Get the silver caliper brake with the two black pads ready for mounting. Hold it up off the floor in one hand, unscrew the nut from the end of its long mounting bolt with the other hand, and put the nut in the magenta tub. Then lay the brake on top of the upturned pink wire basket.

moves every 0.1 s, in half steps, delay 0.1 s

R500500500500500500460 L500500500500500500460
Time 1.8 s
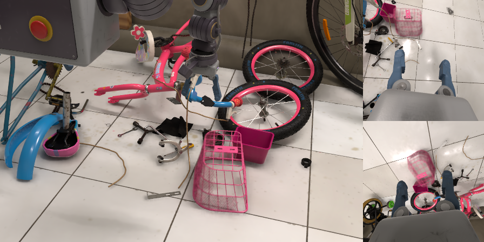C534 R512634479500600500405500530072e515518486 L427628517572564472461504408072e352543537

R498502498499504504460 L498506498498498502500
R493504493497512509460 L493516493495496507500
R484510486496522515460 L485534484490494514500
R476516477495530521461 L478554475487490518500
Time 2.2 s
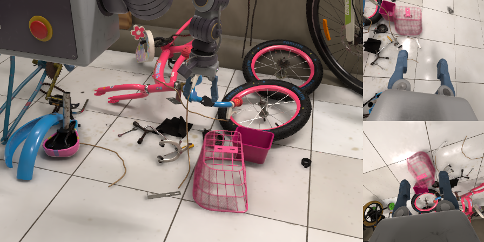C534 R512634478497600499406497534055e515518485 L427629517571565472462501407057e352544537

R467522471492536526500 L471576466483488521500
R460528465490538528500 L464592459483486523500
R456530460488538530500 L459600454483486523500
R454532460486538528500 L456604452483486525500
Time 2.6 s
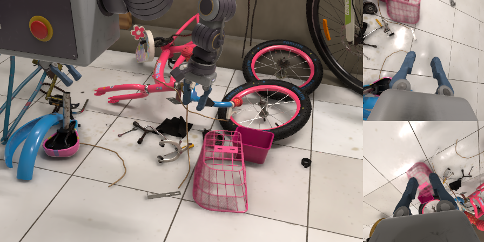C534 R506638473482598497416486553021e522523483 L422643511565570470469488406032e355551539

R453530458484538529500 L454606450483484525500
R453530458484536527500 L456606450485484524500
R455530458482536527500 L454606452485484524500
R455530458480536527500 L456606452485484524500
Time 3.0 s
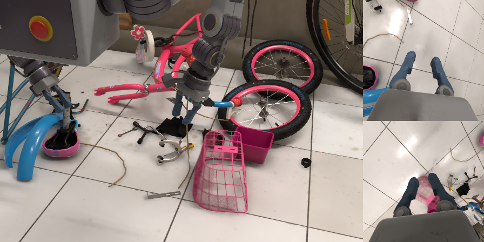C534 R498643466465593494433480571021e530532480 L414661503557576469481475405032e357565539

R455530458478536528500 L454606452487484524500
R455530458478534526500 L456604452487482524500
R455530458476532526500 L454604452488482526500
R453530458474532526500 L454604452490482526500
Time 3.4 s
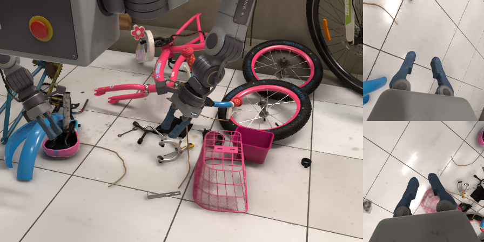C534 R489649458447584490455482588021e537546476 L406682493548581467496464407032e361583533

R456528462474532526500 L457600454490482526500
R462524465471530525500 L461590457489482524500
R470518472473526522500 L469570466491484522500
R479514481477522520500 L478550477495486519500
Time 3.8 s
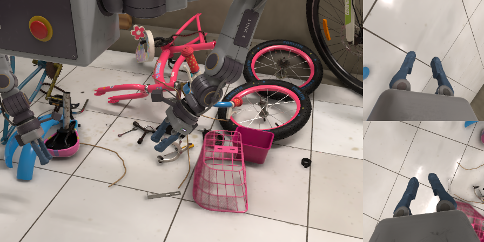C534 R483654452435575488472491596021e539555473 L400696486541585466510459409032e362593528

R486508490484516513500 L486530488496490515500
R495504495491508507500
hold
R500500500
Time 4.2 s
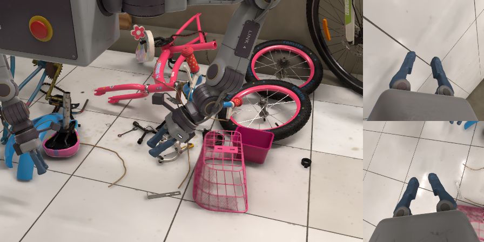C534 R481655450428569487481498598021e540561471 L398701484536587466518458411032e364598524

hold
L500500500
hold
B504497501
B511492502
B518486503
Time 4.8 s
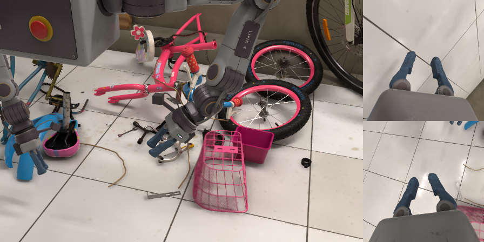C534 R481655450428568487481498598021e541561471 L397701484536587466518458411032e364598524

B525480504
B532475505
B538472506
B542468507
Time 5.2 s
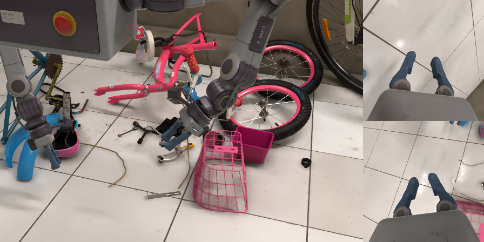C534 R494655460428568486479498598021e555561484 L410701493536587467519458411032e378598534

B546465508
B550462508
B553460509
B555459509
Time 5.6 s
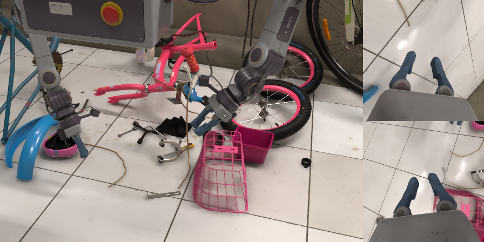C534 R515655477429568485477498597021e577561503 L431701508537587468522458412032e398598549

B555459509
B554459509
B553460509
B551461509
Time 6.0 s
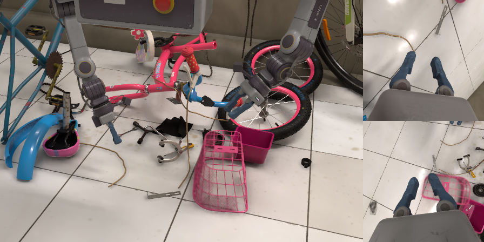C534 R536655496429569483475498597021e594561519 L451701524538587469524458412032e415598561

B548463508
B544467507
B539471506
B533475506
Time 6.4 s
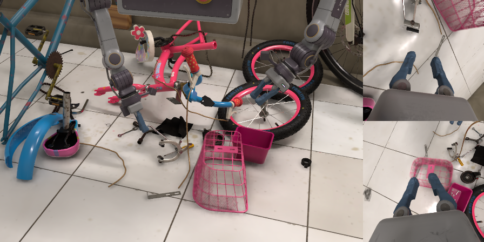C534 R557655514430569481472498596021e614561539 L472701540539587470526458413032e434598577

B527479505
B520484503
B514490502
B507495501
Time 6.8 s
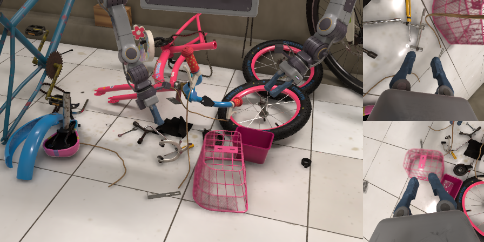C534 R569655525430569480471498596021e626561551 L483701550539587470527458413032e445598586

hold
hold
hold
hold
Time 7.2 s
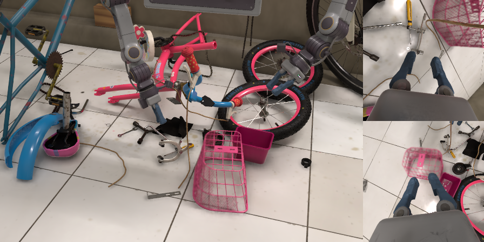C534 R570655526430568480471498596021e627561553 L484701551539587470527458413032e446598587

hold
hold
hold
hold
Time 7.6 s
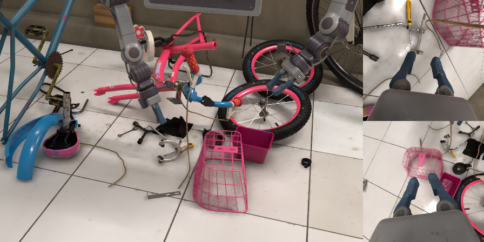C534 R570655526430568480471498596021e627561553 L484701551539587470527458413032e446598587

hold
hold
L504510499500500500496
L510524497
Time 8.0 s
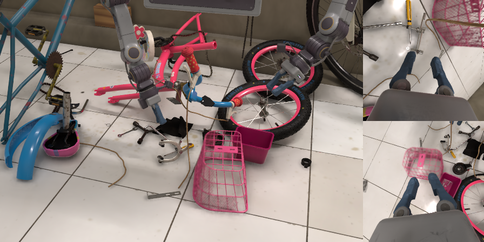C534 R570655526430568480471498596021e627561553 L484701551539587470527458413032e446598587

L517546491
L524562486
L530574483502500498500
L530576483
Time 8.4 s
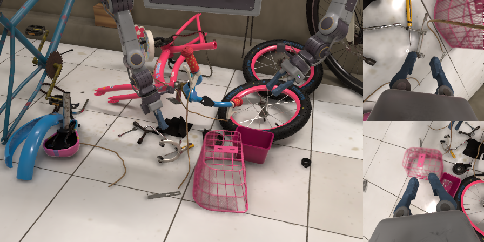C534 R570655526430569480471498596021e627561553 L487710550539587470527458413028e452606580

L526566484
L520550487
L515534490
L509520495
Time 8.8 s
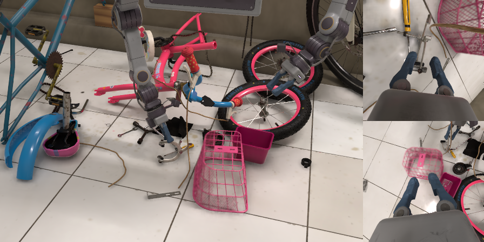C534 R570655526430569480471498596021e627561553 L491720547540587470526458413028e457612571

L504512497
hold
L500502500500498500500
hold
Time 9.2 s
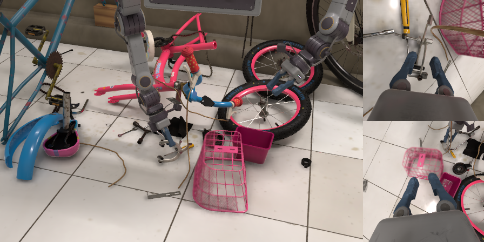C534 R570655526430568480471498596021e627561553 L492722546540587471527458413028e459614567

hold
L498498502500500500488
L498498502500500500472
L498498502
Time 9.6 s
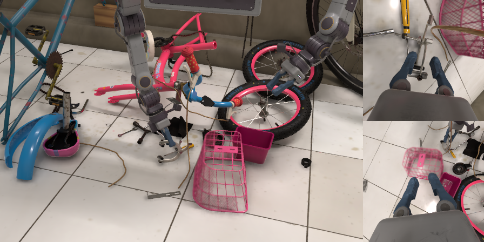C534 R570655526430568480471498596021e627561553 L492722546540587471527458413028e459614567

hold
hold
hold
hold
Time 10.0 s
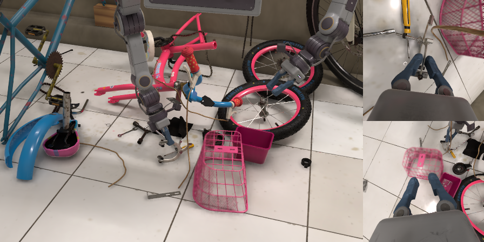C534 R570655526430568480471498596021e627561553 L492722547540587471527458413004e459614567

hold
hold
R500500500498502500500 L498498500
R500500500490512498500 L488488500
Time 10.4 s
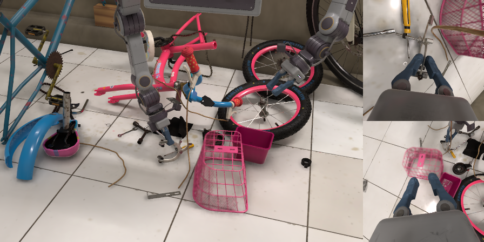C534 R570655526430568480471498596021e627561553 L492722547540587471527458413002e459614567

R500500500477522493500 L472478502
R498500500468530491500 L450462503
R498500502466532491500 L432448502500502500500
R498500500466534489500 L425438497505506495500
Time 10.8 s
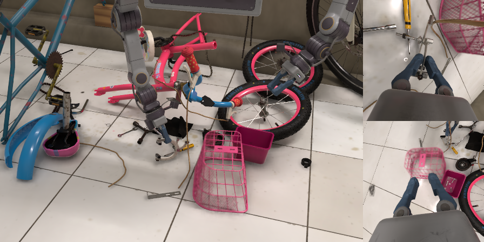C534 R570655526430568480481509598021e628561552 L488719547540587471527458413002e455612571

R500500500464534489500 L426432491511512490500
R500500498464534489500 L433430482518520485500
R500500500466534491500 L439428473523526480500
R500500500466534491500 L448428461527528480500
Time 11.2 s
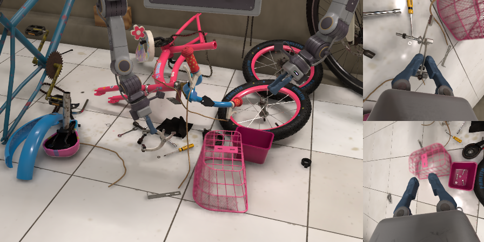C534 R570655526430568480502530595021e629560550 L476708546542587474520463409002e443603580

R500500500466534491500 L458428452529530479500
R500500500464534489500 L477430441531530479500
R500500500464534489500 L496434430532530481500
R502500500466534489500 L515440425534530481500
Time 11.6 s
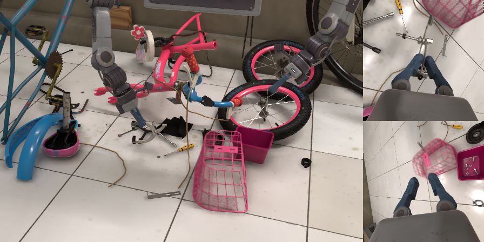C534 R570655526430568480522548585021e630560548 L468696538548585481500478403002e434598580

R502500498466534489500 L531446423534530483500
R502500498466534491500 L545454424534530483500
R500500500464534491500 L556460427536530485500
R500500500464534491500 L567464433536528485500
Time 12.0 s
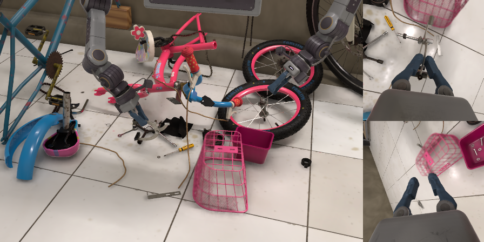C534 R570655526430569480542562567021e630560546 L472686525554583488481498402002e433602575

R500500502466534489500 L574468438536528486500
R500500500466534489500 L579472444536528486500
R500500500466534489500 L583474449538528486500
R500500500464534491500 L589476456539528488500
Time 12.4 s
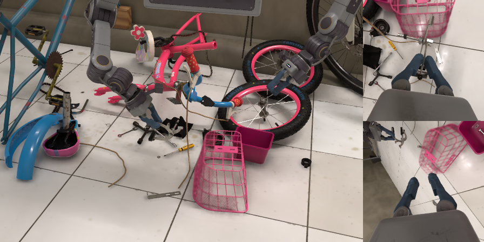C534 R570655526430569480557570542021e631560545 L485680515560580496466521409002e438610565

R500500500464534491500 L592476464539526490500e546532441
R502500500466534491500 L595476474539526490500e536524442
R500500502466534489500 L596478482539526492500e528518443
R500500500466534489500 L596478492539526492500e535516452
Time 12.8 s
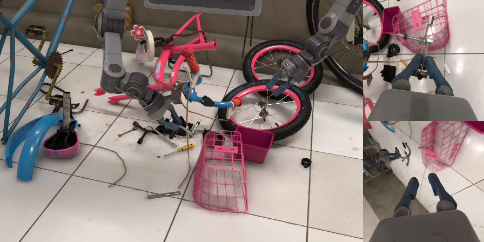C534 R570655526430568480568573511021e632560542 L502676508565575506453546425002e447617552

R500500500464534489500 L597478502542524494500
R500500500466534491500 L597478512542524494500
R502500502466532491500 L599478524542524494500
R500500502477522493500 L594478534542524496500
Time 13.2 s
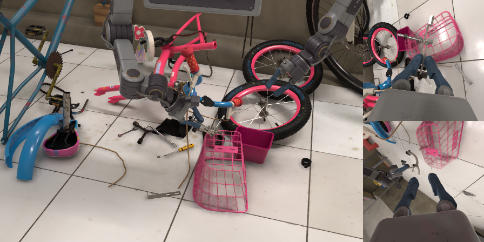C534 R570655526430569480571568485021e633560541 L517673508569571513446562443002e454619548

R500500502 L589478543542522496500
L581478553544522497500
R500500500500502500500 L573478556542520498500
L558482548536518499500
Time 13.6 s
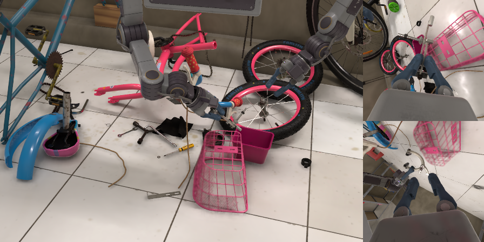C534 R570655526430569480571564471021e633561541 L533669514573566520441575468002e464619549

L540488537530514500500
L521492521
hold
hold
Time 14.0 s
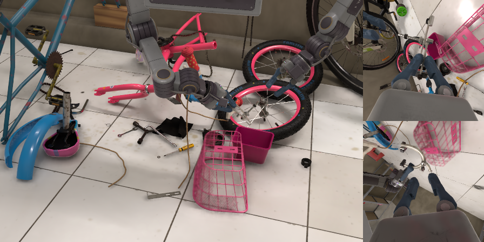C534 R570655526430569480571564471021e633561540 L541667521575561526440579488002e470618552

L500500500502500500500
hold
hold
hold
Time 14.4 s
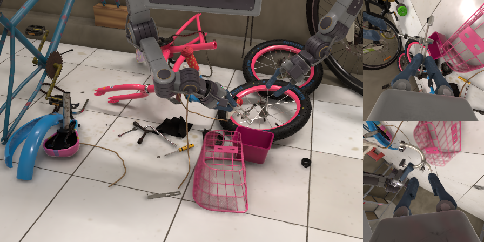C534 R570655526430569480571564471021e633561540 L541667522575561526440579490002e470618552

R491504497502500498497
R483510492503500495500
R470520486505500491500
R461530484506502489500
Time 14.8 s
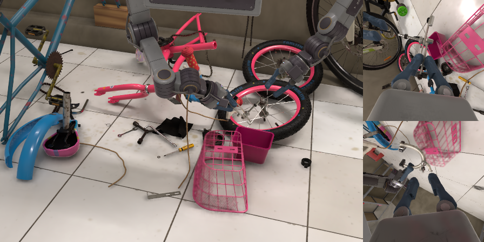C534 R569656526431569481572564471020e633562540 L541667522575561526440579490002e470618552

R455536482506502489500
R455538482507502491500
R462536488
R470530490
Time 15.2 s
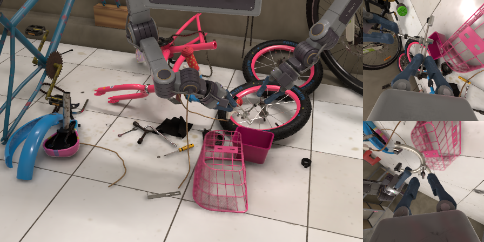C534 R561662522435574484575560473018e629572544 L541667522575561526439579490002e470618552

R479522495
R487514496
R494508499
hold
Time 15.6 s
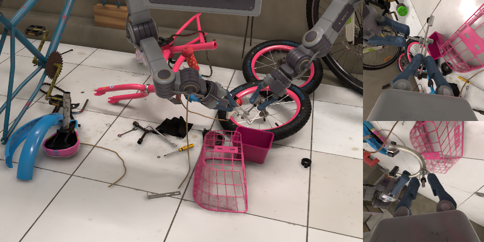C534 R557666521436575485576560473018e627577545 L541667522575561526440579490002e470618552

R500502500
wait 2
R498500498
R498502498500500500490
hold
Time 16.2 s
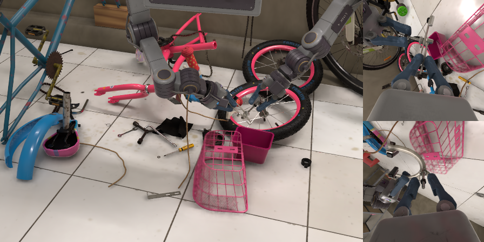C534 R557666521436575485576560474018e627577545 L541667522575561526440579490002e470618552

hold
hold
hold
hold
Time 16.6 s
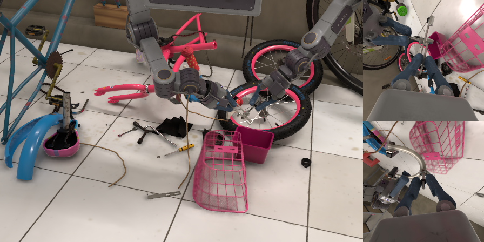C534 R557667521436575485576560473010e627577545 L541667522575561526440579490002e470618552

hold
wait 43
R500500500504494501500
R500500500529466506500
R500500500557434514500
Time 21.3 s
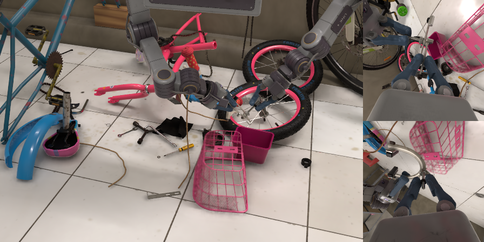C534 R557667521436575485576560476009e627577545 L541667522575561526440579490002e470618552

R500498500576412519500
R500498500584402520500
R500500500586400520500
R500500500588398519500
